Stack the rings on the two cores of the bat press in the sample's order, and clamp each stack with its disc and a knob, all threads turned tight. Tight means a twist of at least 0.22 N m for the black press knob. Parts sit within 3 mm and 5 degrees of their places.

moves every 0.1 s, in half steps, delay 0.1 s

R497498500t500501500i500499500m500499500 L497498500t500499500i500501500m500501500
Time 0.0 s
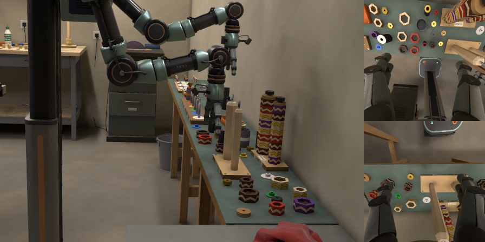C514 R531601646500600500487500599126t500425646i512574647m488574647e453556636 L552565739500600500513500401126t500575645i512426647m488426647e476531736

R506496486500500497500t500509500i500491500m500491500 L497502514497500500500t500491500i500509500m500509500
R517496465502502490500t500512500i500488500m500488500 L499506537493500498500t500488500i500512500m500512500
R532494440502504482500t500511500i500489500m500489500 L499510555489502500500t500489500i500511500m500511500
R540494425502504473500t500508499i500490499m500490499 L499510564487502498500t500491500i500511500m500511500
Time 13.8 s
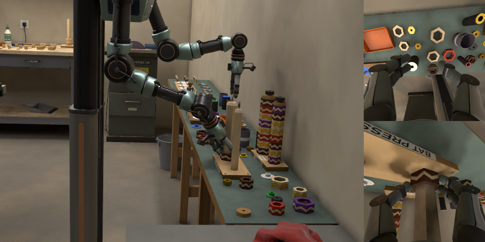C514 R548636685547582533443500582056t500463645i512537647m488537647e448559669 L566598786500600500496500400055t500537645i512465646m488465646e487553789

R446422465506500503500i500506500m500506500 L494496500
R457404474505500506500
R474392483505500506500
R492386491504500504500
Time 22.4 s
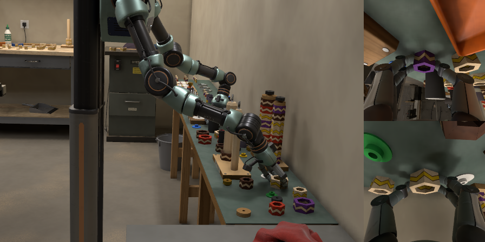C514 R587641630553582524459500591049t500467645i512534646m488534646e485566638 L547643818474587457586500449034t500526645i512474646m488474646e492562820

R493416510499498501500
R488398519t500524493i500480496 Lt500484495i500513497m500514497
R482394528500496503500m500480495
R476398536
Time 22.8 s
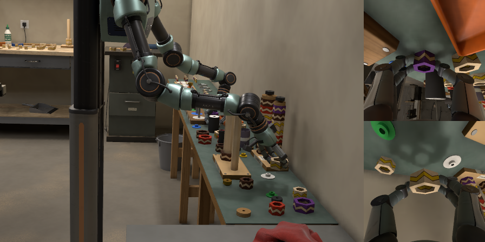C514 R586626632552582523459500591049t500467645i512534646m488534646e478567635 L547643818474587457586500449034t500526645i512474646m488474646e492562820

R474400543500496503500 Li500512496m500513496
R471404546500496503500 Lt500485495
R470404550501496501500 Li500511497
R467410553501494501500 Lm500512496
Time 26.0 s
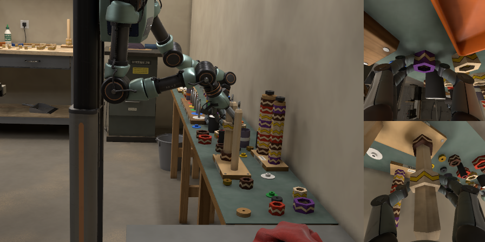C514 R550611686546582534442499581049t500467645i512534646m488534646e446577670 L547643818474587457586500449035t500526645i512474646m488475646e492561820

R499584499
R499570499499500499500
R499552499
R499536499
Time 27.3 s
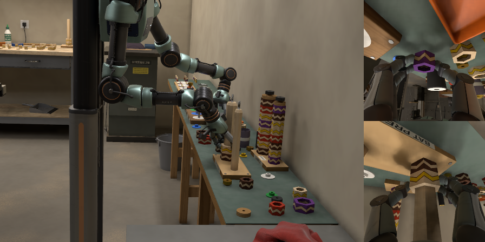C514 R550631686547582534442500581052t500465645i512535646m488535646e444577669 L547637819473587459582498443035t500526645i512474646m488475646e490562821

R488486490t500497500i500504500m500504500 L509486495496544493500
R477480484 L510484493499552490500
R471474481t500497500i500501500m500501500 L514482492500564489500
R467470479 L519478488502572487500
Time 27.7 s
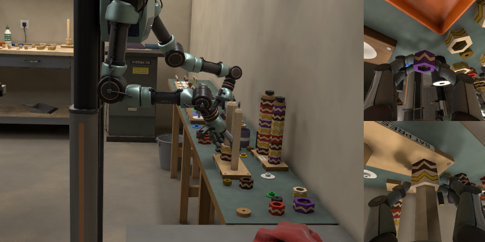C514 R548629684546582534442500581059t500462645i512539646m488539646e441577667 L549634818466588467559493420035t500526645i512474646m488475646e495561818

R463468480 L523478487503576489500
R458470484 L526476484505576487500
R456472491 L526474481506578486500
R458476496 L523474481509578486500
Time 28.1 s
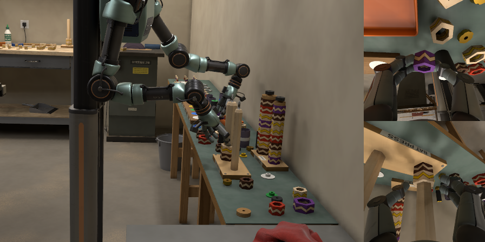C514 R542624681547582534442500581061t500460645i512539646m488539646e434575662 L553631817461591485517491402035t500526645i512474646m488475646e499562810

R462478497 L522474480509578486500
R468482497 L523472478509578489500
R475486499 L523470478512578489500
L522468477512578489500
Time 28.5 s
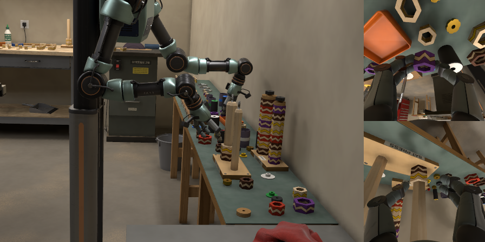C514 R533619680547582534442500581061t500460645i512539646m488539646e426573660 L560625813471595513455499411035t500526645i512474646m488475646e497566801

L519468474512578489500
L521466472515578489500
R497498500 L519464471515578489500
L518462472515576489500t500482495i500513497m500515496
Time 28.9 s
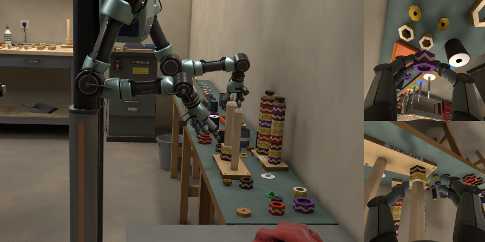C514 R532618680547582534442500581061t500460645i512539646m488539646e425572660 L565619808492594533415511449035t500526645i512474646m488475646e490571791

L517460471516576491500
L515458469516576494500t500482494
L518456467516578494500
L518456467516576494500
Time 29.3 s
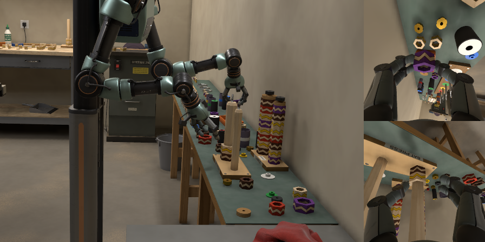C514 R531618680547582534442500581061t500460645i512539646m488539646e424572660 L570610802519590539402520502034t500526645i512474646m488475646e481575782

L517454465516576494500
L516452464517578495500
L514450462516578496500
L516448458517578498500
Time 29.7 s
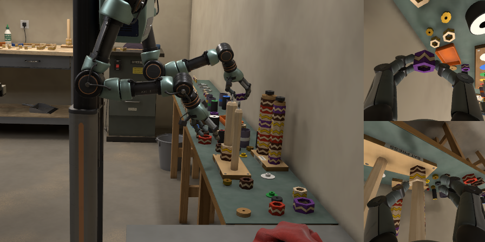C514 R531618680547582534442500581061t500460645i512539646m488539646e425572659 L574601794543584532419520555034t500526645i512474646m488474646e473576777

L516446458516578499500t500480493i500516496m500517495
L517442454514580501500
L517438451515578502500t500479492m500518494
L519434447514578503500
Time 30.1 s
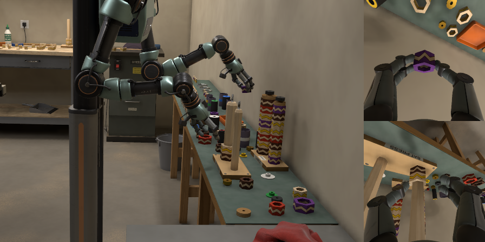C514 R531618680547582534442500581061t500460645i512539646m488539646e425572659 L577591786556581516456514589034t500526645i512474646m488475646e473576778

L519430441514578506500
L519430441511572509500
L519432438510566510500t500480493m500517495
L516440447508554509500
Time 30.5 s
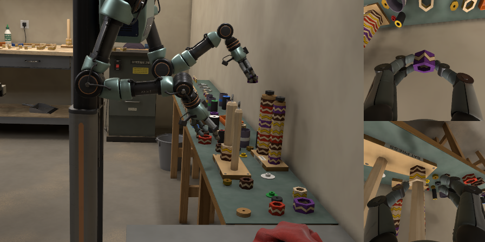C514 R531618680547582534442500581061t500460645i512539646m488539646e425572660 L582576772554583490515503599034t500526645i512474646m488475646e485573779

L511456459505538506500
L504472477503520503500
hold
hold
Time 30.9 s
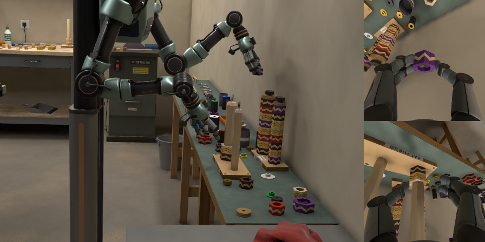C514 R532618680547582534442500581061t500460645i512539646m488539646e424572660 L585567763546586479543500590034t500526645i512474646m488475646e497567776

hold
hold
hold
L499500501
hold
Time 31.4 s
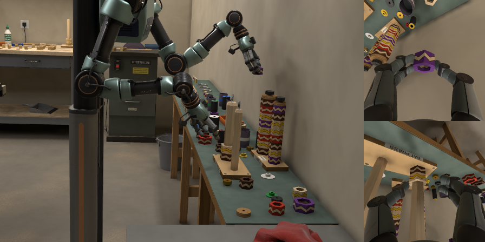C514 R531618680547582534442500581061t500460645i512539646m488539646e424572660 L585567763546586479543500590034t500526645i512474646m488475646e497567776

hold
hold
B499498500
B498492500
L497498500 B495483500
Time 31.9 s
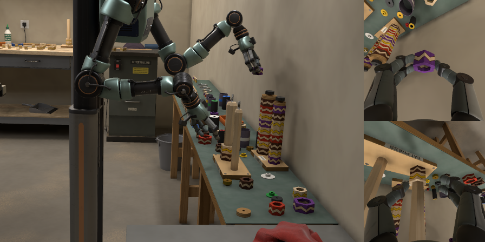C514 R531618680547582534442500581061t500460645i512539646m488539646e424572659 L585567763546586479543500591034t500526645i512474646m488475646e497567776

L496496496500500500500 B492473500
B489463500
L495494488 B487455499
B484447499
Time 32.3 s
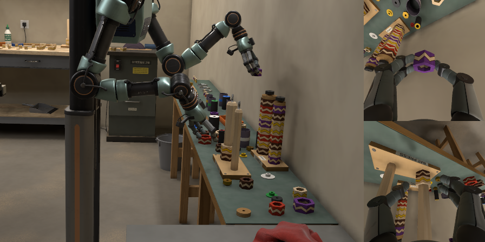C514 R528618671547582534442500581061t500460645i512539646m488539646e421572649 L582567755545586478543501590034t500526645i512474646m488475646e494567767

B482442499
B482439500
B481435500
B480432499
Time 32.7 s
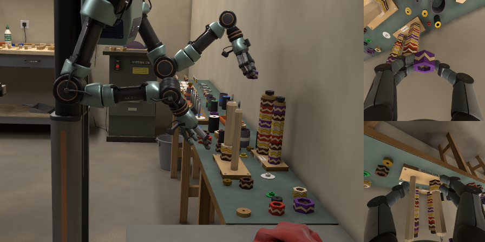C514 R521618650547582534442500581061t500460645i512539646m488539646e413572626 L575567733545586478543500590034t500526645i512474646m488475646e486567743

B479430499
B479432499
B480434499
B481435499
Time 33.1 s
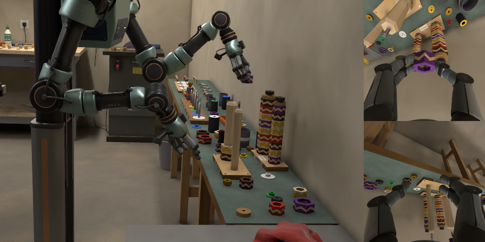C514 R511618622547582534442500581061t500460645i512539646m488539646e403572598 L565567705545586478543500590034t500526645i512474646m488475646e476567715

B483440500
B484447500
R501498504500500500500 B485452499
B488459499
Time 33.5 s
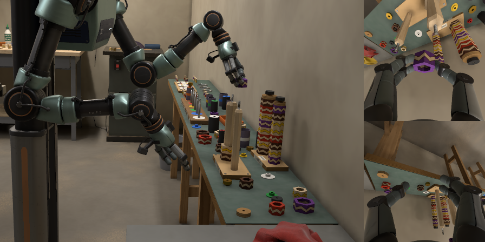C514 R501618593547582534442499581061t500460645i512539646m488539646e395572573 L555567676545586479543500590034t500526645i512474646m488475646e468567690

R497498503 B491469500
B493478500
B496488500
hold
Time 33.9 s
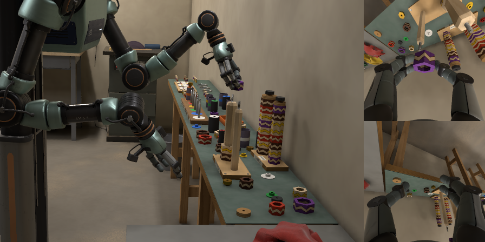C514 R496618578547581534442499582061t500460645i512539646m488539646e389572559 L550567661545586479543500590034t500526645i512474646m488475646e463567676

hold
hold
hold
hold
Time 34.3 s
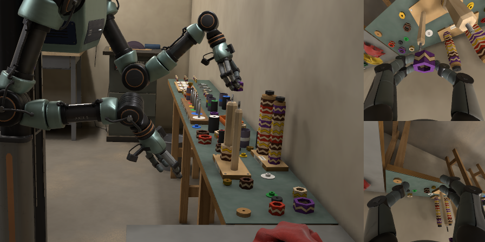C514 R496618579547582534442499582061t500460645i512539646m488539646e389572559 L550567662545586478543500590034t500526645i512474646m488475646e463567675

hold
hold
hold
hold
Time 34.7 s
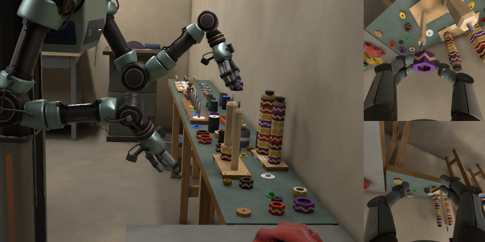C514 R496618578547582534442499582061t500460645i512539646m488539646e389572558 L550567661545586478543500590034t500526645i512474646m488475646e463567675

L507520490
L515544478500502503500
L514566476
L508572488
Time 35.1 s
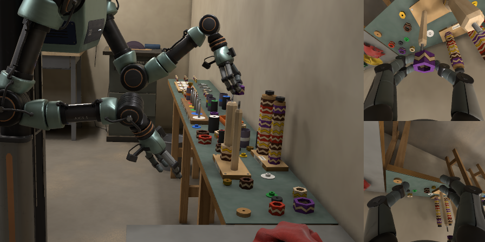C514 R496618578547582534442499582061t500460645i512539646m488539646e389572558 L552572659544587478544501590034t500526645i512474646m488475646e462567673

L502564496
L499546501
L499550501
L497568500
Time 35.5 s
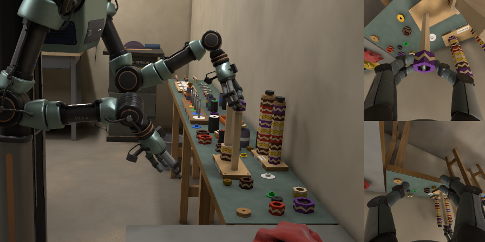C514 R496618578547582534442499582061t500460645i512539646m488539646e389572558 L553585657544587478544501590034t500526645i512474646m488475646e457570673

L497588500
L499600501
L499606501
L499606501
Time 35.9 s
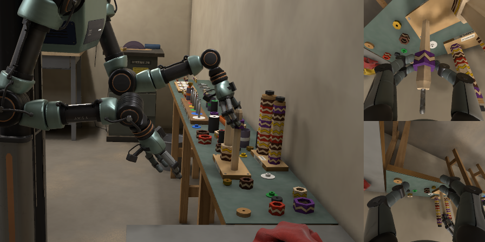C514 R496618578547582534442499582061t500460645i512539646m488539646e389572558 L553599657544587478544501590034t500526645i512474646m488475646e451572674

L497606500
L497602500
L497592500
L499574501
